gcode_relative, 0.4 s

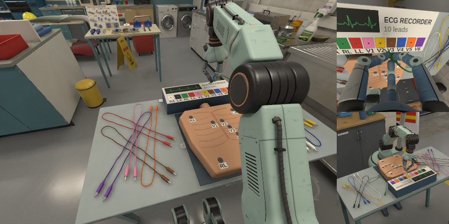R 555 -143 168, -9 -17 -98, -44 -87 20, 10, tips 0 -18 147, 12 1 146, -10 0 145. Base. Head -13 46. Camera 80 192 484, 68 -16 -72, -22 -97 0

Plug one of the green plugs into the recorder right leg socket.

G91 G1 X4.5 Y53.3 Z1.3 A-9.7 B4.7 C11.9 S0.0
